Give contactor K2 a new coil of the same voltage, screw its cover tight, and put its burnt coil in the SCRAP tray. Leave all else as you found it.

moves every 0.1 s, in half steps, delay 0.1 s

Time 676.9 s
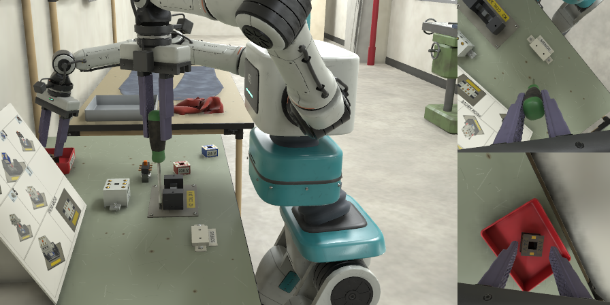C519 R373621625476597501418479553058e461548644 L468577497500600499587500451028e517514440

R592476523499508494503
R607496528498512489500
R609502529499516487500
R610502526499518487500
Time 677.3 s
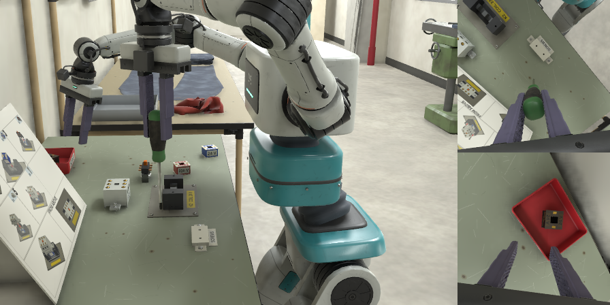C519 R395618630481598502421484560061e474541662 L468577497500600499587500451028e517514440

R610502526498520485500
R609502529499520484500
R609502529501520483500
R611500528502522485500
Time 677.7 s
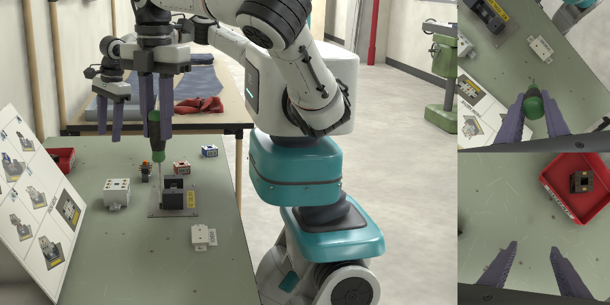C519 R419618636492600504430491571061e487541675 L468577497500600499587500451028e517514440

R611500528502522485503
R609502529502520485500
R609502529502520485500e561542542
R609500529502520485500
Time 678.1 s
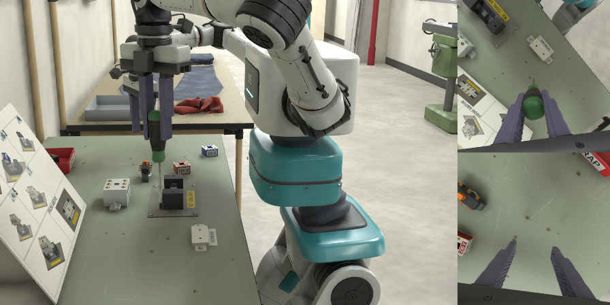C519 R443618642502600506441497581064e501548685 L468577497500600499587500451028e517514440

R609500529504520483500
R608500527505522485500
R609500529505520485500
R609498529505518485500
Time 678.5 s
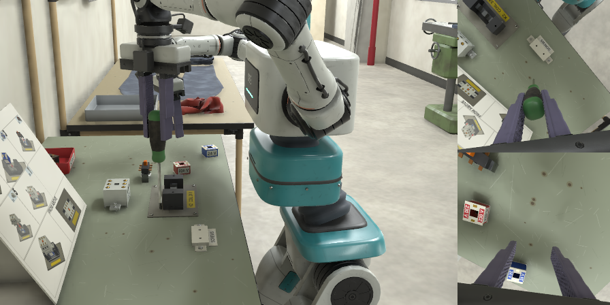C519 R467618648513599507454499589064e516559691 L468577497500600500587500451028e517514440

R606502526504516488500
R589520522504512491500
R568538519
R538542512501502494500e539512499
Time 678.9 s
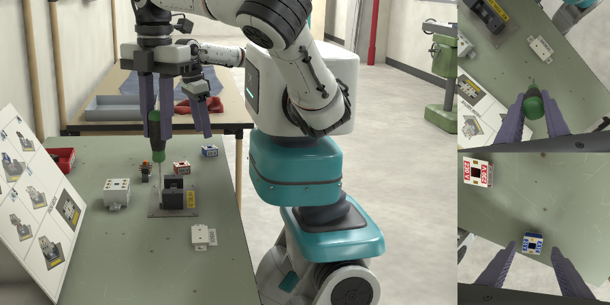C519 R487622652518598508462500592064e532571692 L468577497500600499587500451028e517514440

R512536504e518490503
R501520502e500490500
Re497496499
hold
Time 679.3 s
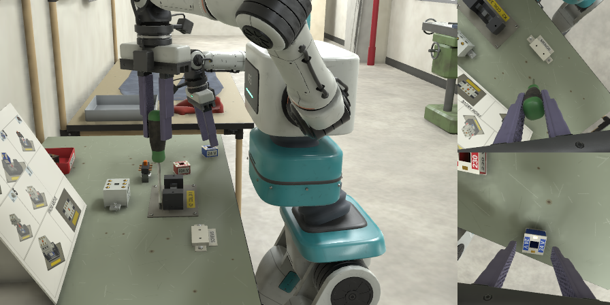C519 R488627653520598508462500593064e534569692 L468577497500600499587500451028e517514440

hold
R500518500
R500538500
R502542499
R500536500
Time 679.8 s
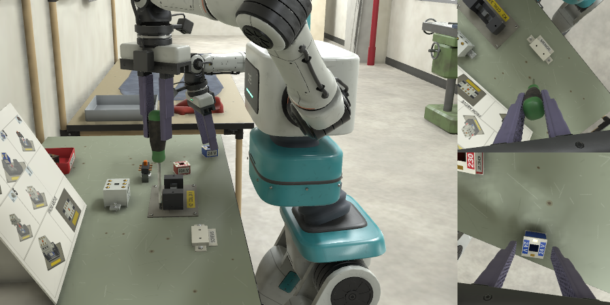C519 R488631653520598508462500593064e535569692 L468577497500600499587500451028e517514440

R500520500
R500506500
hold
R500500500500500500473
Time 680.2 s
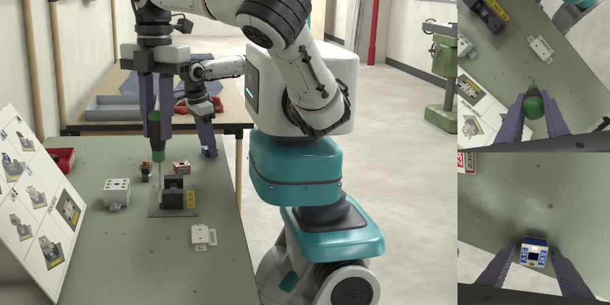C519 R488636653520598508462500593064e535569692 L468577497500600499587500451028e517514440

hold
hold
hold
hold
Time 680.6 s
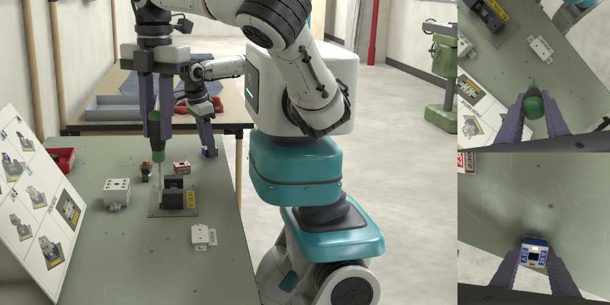C519 R488636653520598508462500593042e535569692 L468577497500600499587500451028e517514440

hold
R500498500500500500493
R500486500500500500504
R500470500
R500452500500498500500
R500438496498494501500
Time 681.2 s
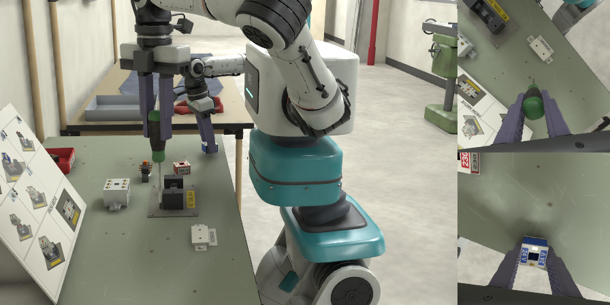C519 R488630653520598508462500592042e535569692 L468577497500600499587500451028e517514440

R491436477498486501500
R481444458498478501500
R471466438498470501500
R466488427498464501500
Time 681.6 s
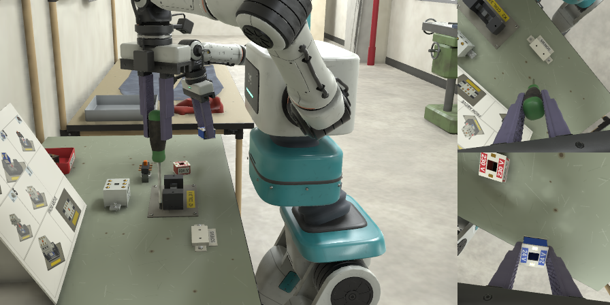C519 R485619646517598510450500587042e528566692 L468577497500600499587500451028e517514440

R467498420498462501500
R467500420497464502500e406444469
R467500420497464502500e408446461
R465500421498462504500e408454451
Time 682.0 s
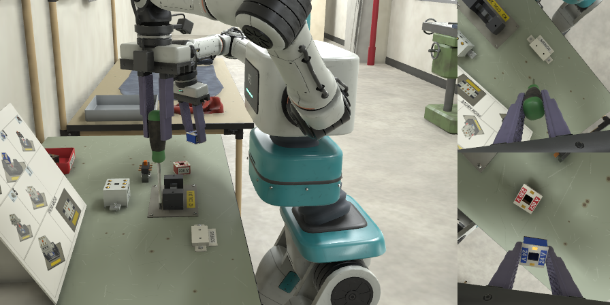C519 R478618629513598514428500569042e506554688 L468577497500600499587500451028e517514440

R468502418497462502500e412462442
R472502416498464501500e415466435
R476500416498464501500e420468425
R481500416500462500500
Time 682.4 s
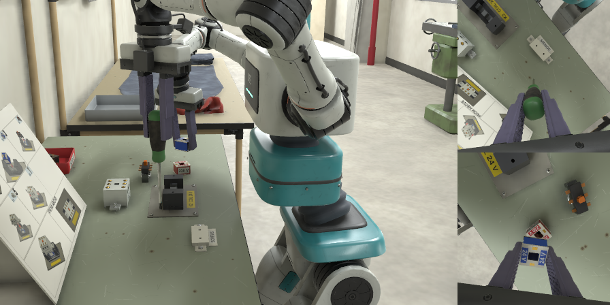C519 R471618608508598517409500542042e481543670 L468577497500600499587500451028e517514440

R485500415500462500500
R490500415500462500500
R492500415500462500500
R494500414501464502500
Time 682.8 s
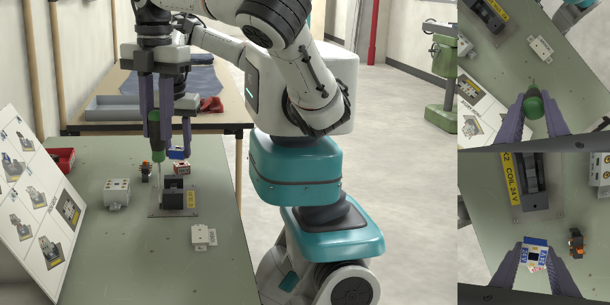C519 R468618589503598520401500514042e467539650 L468577497500600499587500451028e517514440

R498500414503468501500e463486403
R500500416502474499500
R501500417500484500500
R500504425500492500500
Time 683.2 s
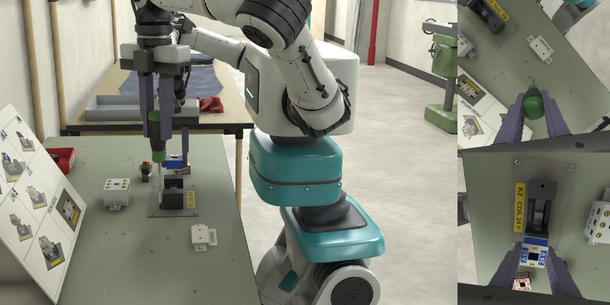C519 R468618570499598522400500494042e460537629 L468577496500600499587500451028e517514440

R501520448
R501534471
R500534488
R501526497
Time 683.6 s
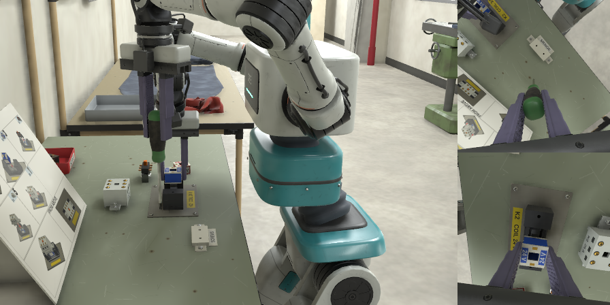C519 R468623563498598522400500493042e458540620 L468577497500600499587500451028e517514440

R500514500
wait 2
R501500502
R500502500500498500500
R500504500
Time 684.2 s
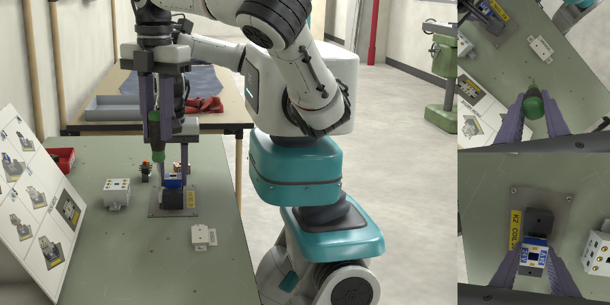C519 R468626562498598522400500493042e457542620 L468577497500600499587500451028e517514440

R500506500
R500508500
R500510500
R500510500
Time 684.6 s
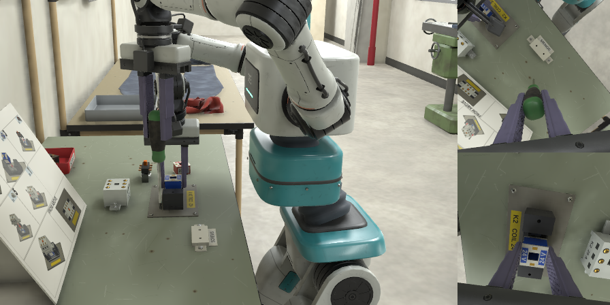C519 R468628562498598522400500492042e457543619 L468577497500600499587500451028e517514440

R500510500
R500510500
R500508500
R500508500
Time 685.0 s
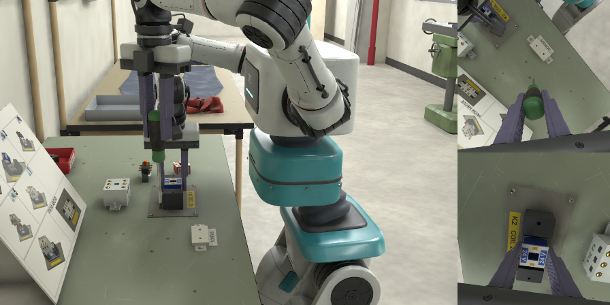C519 R468630562498598522400500492042e456544619 L468577497500600499587500451028e517514440

R500508500
R500508500
hold
hold
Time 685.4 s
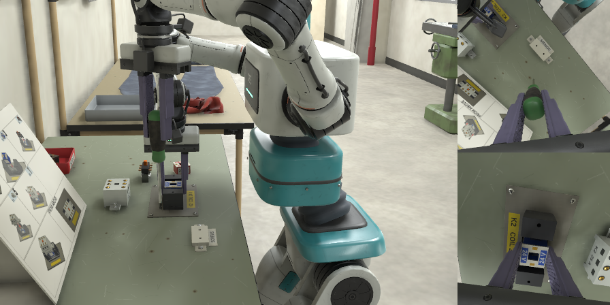C519 R468632562498598522400500492042e456545619 L468577497500600499587500451028e517514440

R500502500500500500524
hold
hold
hold
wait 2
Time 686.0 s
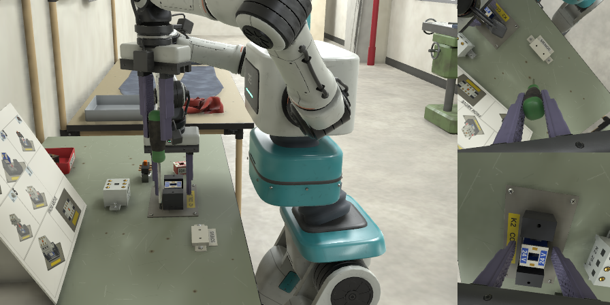C519 R468632562498598522400500492066e456545619 L468577497500600499587500451028e517514440

R500496500
R501482502
R499466506
R494446513497500499500
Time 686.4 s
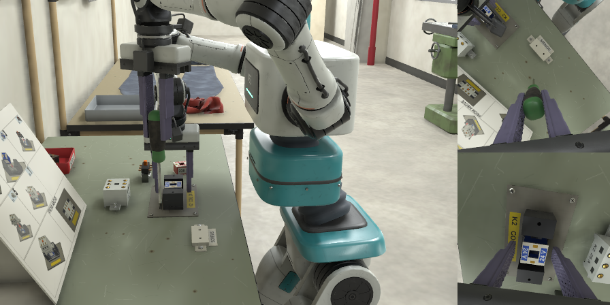C519 R468628563498598522400500492066e457543620 L468577497500600499587500451028e517514440

R488434526e514462545
R472452550493500500500e520474577
R456478570487500498497
R449494581487500498500
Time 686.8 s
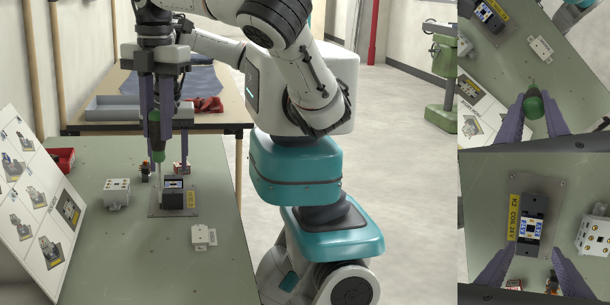C519 R462618573499599515400500492066e461539637 L468577496500600500587500451028e517514440

R449498581487500498500
R449500581488500500500
R451500580488502500497
R454504573490502499500
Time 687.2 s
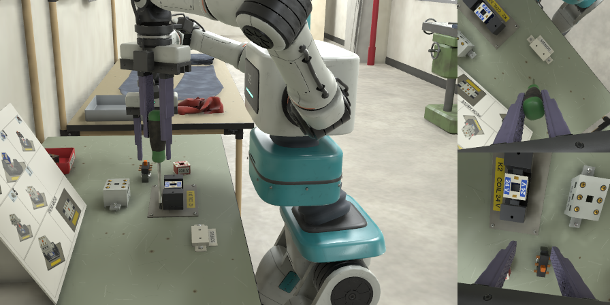C519 R452618589499600506400500492060e468543655 L468577497500600500587500451028e517514440

R459508563490500499500
R474518537
R491524512e505506509
R500518500e498496497
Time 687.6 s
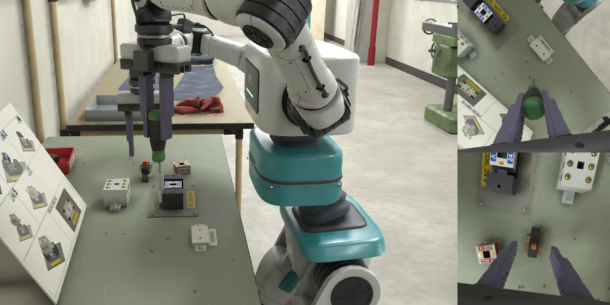C519 R445621600500600500400500492060e477549668 L468576497500600499587500451028e517514440

Re499498498
R500500500500500500500
hold
R500502500
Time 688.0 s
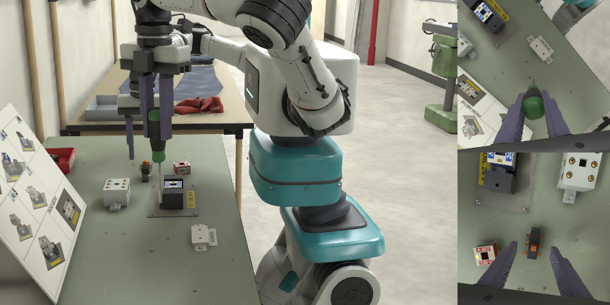C519 R445622600500600500400500492060e477549668 L468577497500600499587500451028e517514440

R500510500
R500522500
R500534500
R500538500
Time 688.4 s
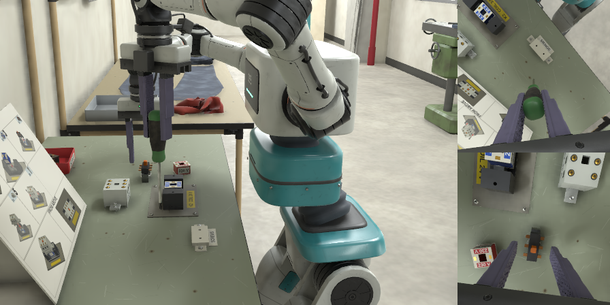C519 R445627600500600500400500492060e476550668 L468577497500600499587500451028e517514440

R500532500
R500522500
R500512500
hold
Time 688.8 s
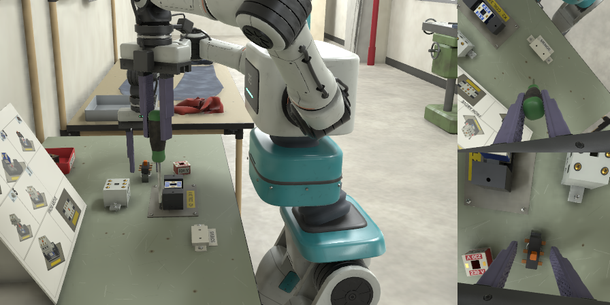C519 R445632600500600500400500492060e476553668 L468577497500600499587500451028e517514440

hold
R501500502500500500472
hold
R500500500
hold
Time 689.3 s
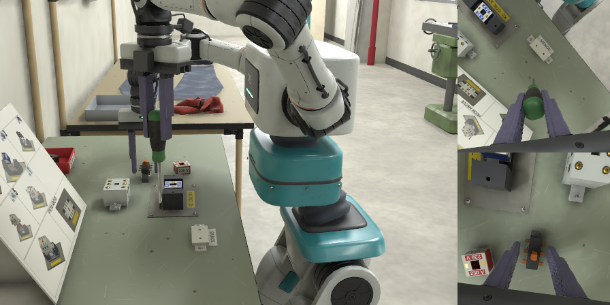C519 R445632600500600500400500492035e476553668 L468577497500600499587500451028e517514440

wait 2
R500498500500500500495
R500482500
R501462497
R505436492
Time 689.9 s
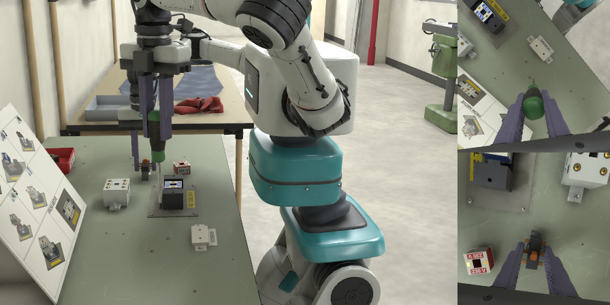C519 R445628600500600500400500492036e476551668 L468577497500600499587500451028e517514440

R510422482e500464493
R526440455e486460473
R545466428
R552486414
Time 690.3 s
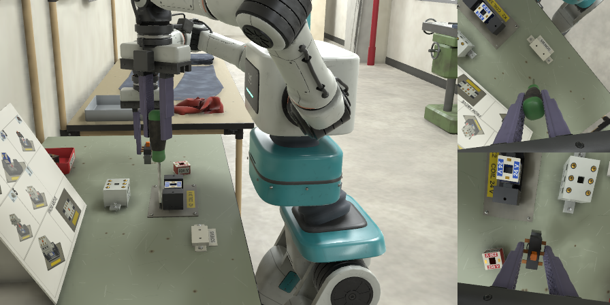C519 R451616591500600500400500492036e473544662 L468577497500600499587500451028e517514440

R555494410
R555496410
R552496414
R549504423
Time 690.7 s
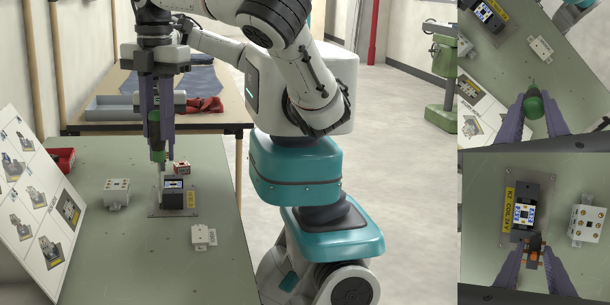C519 R462615571500600501400500492036e464540645 L468577497500600499587500451028e517514440

R540512435e479490435
R521522461
R504528488
R500518500
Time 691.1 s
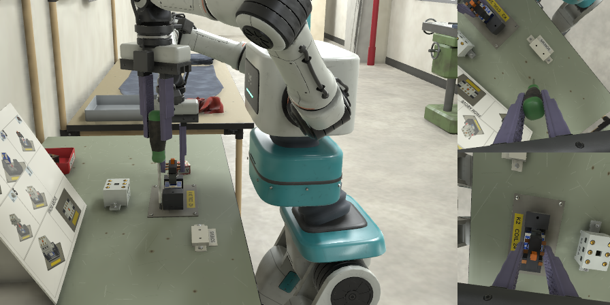C519 R468619562500600500400500492036e460540635 L468577496500600499587500451028e517514440

R499506503
hold
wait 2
R500500500
R500504500
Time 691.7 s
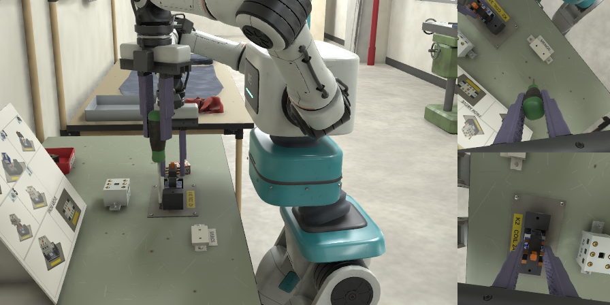C519 R468620562500600500400500492036e460541636 L468577497500600499587500451028e517514440

R501506502
R501506502
R500506500
R500506500
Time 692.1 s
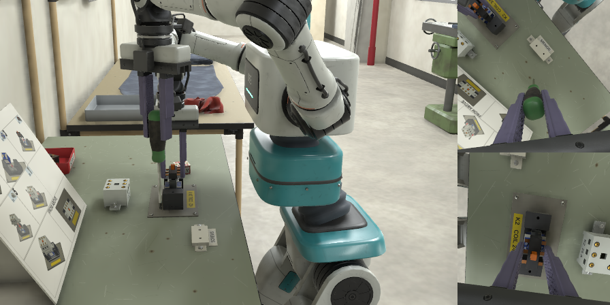C519 R468622562500600500400500492036e460542636 L468577497500600499587500451028e517514440

R500506500
R500506500
hold
hold
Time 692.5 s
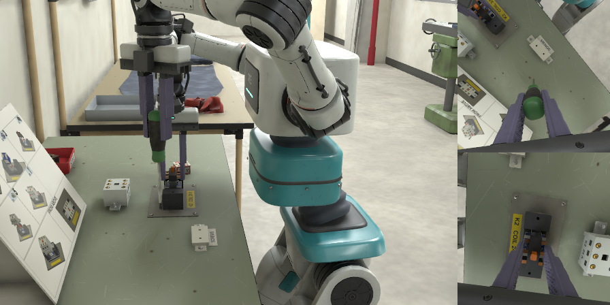C519 R468623562500600500400500492036e460542636 L468577497500600499587500451028e517514440

R500502500500500500524
hold
hold
hold
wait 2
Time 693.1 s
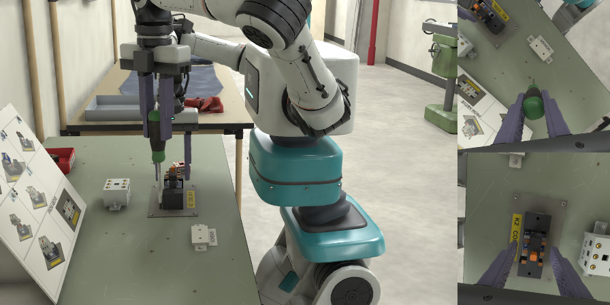C519 R468623562500600500400500492060e460542636 L468577497500600499587500451028e517514440

R500496500
R500482500
R497464499500500500503
R482448497
R460442496500500500511
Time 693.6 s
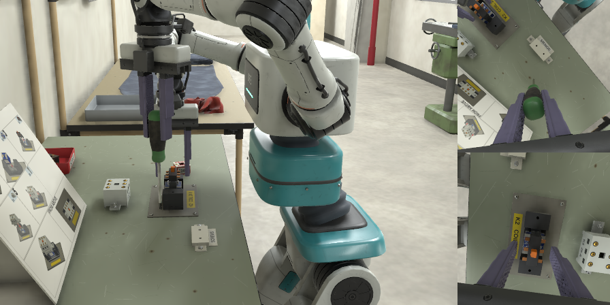C519 R467618562500600500400500492060e461539636 L468577497500600499587500451028e517514440

R432468493
R408498491500500500510
R397512493e491514482
R399516492501500502504e490512476
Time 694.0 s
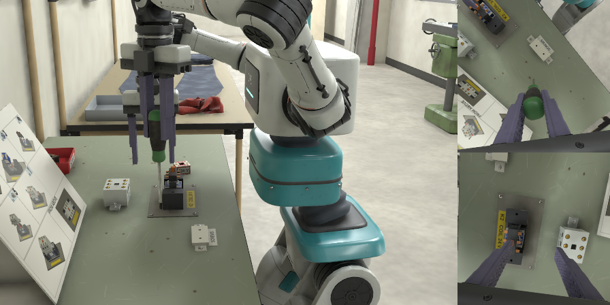C519 R450612561501600500400501492078e460540634 L468577497500600499587500451028e517514440

R413526493
R433538494
R463542497
R489534497
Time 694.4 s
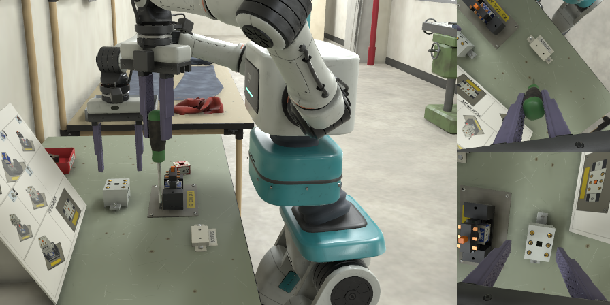C519 R434618559501600501400501492082e458544630 L468577497500600499587500451028e517514440

R500518500
hold
R500502500
hold
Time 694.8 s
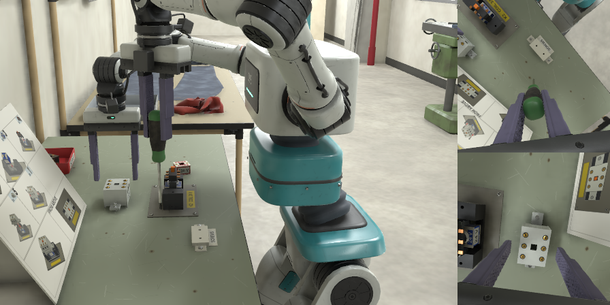C519 R433622559500600500400500492082e457547630 L468577497500600499587500451028e517514440

R500504500
R500518500
R500534500
R500540500
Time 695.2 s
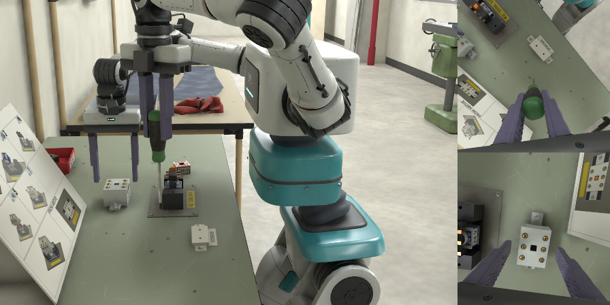C519 R433625559500600500400500492082e457549629 L468577497500600499587500451028e517514440

R500536500
R500520500
hold
hold
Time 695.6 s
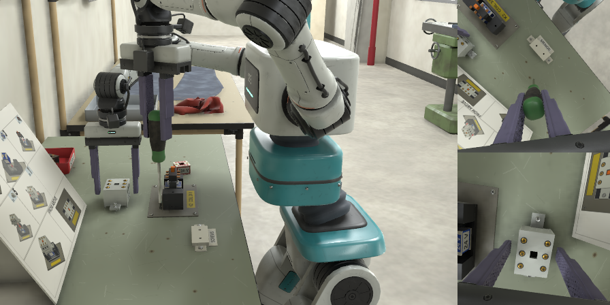C519 R433631559500600500400500492082e456551629 L468577497500600499587500451028e517514440

R500500500500500500469
hold
hold
hold
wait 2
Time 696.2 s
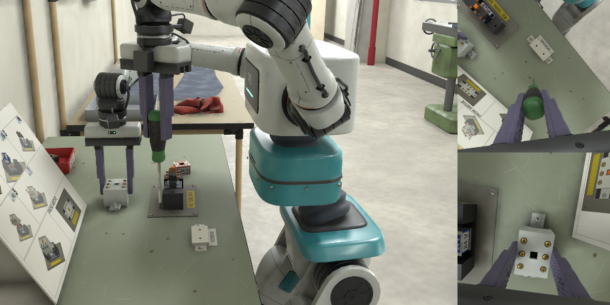C519 R433631559500600500400500492056e456551629 L468577497500600499587500451028e517514440

R500498500
R500482500500500500493
R500458500500500500504
R503432501
R507412500
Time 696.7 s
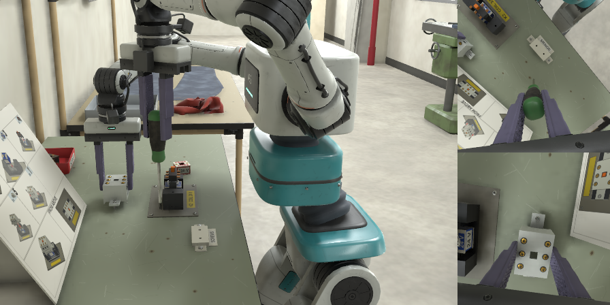C519 R433625559500600500400500492056e457547630 L468577497500600499587500451028e517514440

R532410502e515450512
R560422505e518450517
R585448508
R599470507499500498500
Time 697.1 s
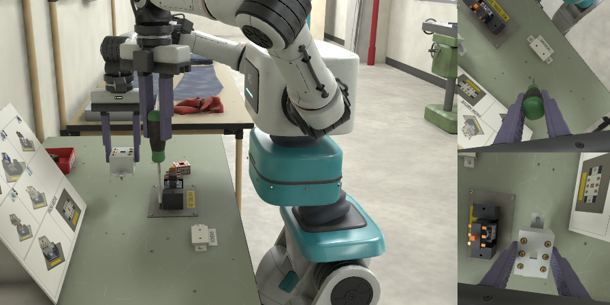C519 R442607560499600500400499492056e461537634 L468577497500600499587500451028e517514440

R601484508
R595492509
R574510506
R546530502
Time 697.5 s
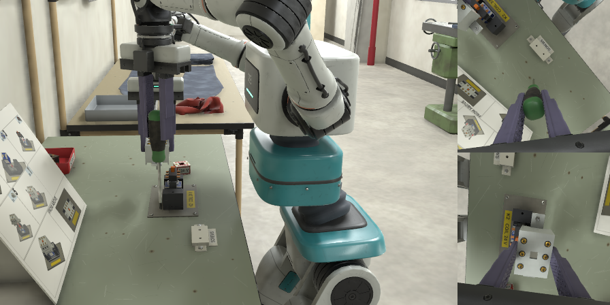C519 R463604562499600500400499492056e463534637 L468576497500600499587500451028e517514440

R522546501e495512496
R507550500
R502544499
R500536500
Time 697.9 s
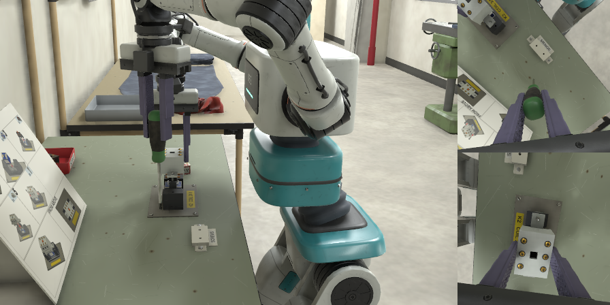C519 R468614562500600500400500492056e461538636 L468577497500600499587500451028e517514440

R500520500
hold
hold
R500500500
R500502500
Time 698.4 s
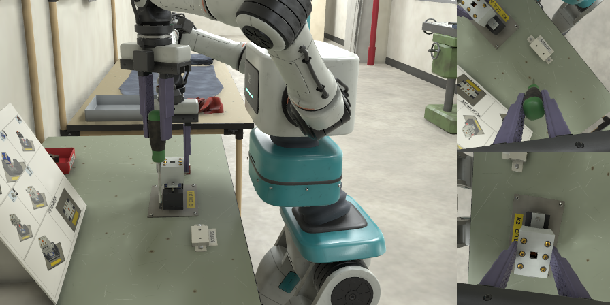C519 R468617562500600500400500492056e461539636 L468576497500600499587500451028e517514440

R500504500
R500504500
R500504500
R500504500
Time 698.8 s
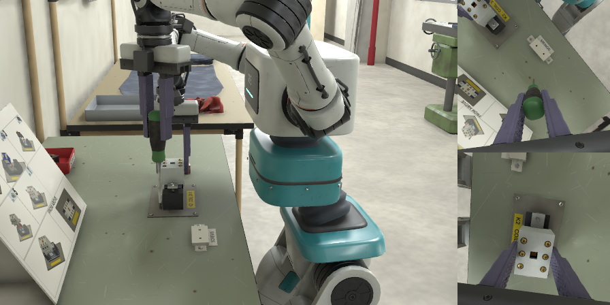C519 R468618562500600500400500492056e461540636 L468577497500600499587500451028e517514440

R500504500
R500504500
R502504499
R502506499
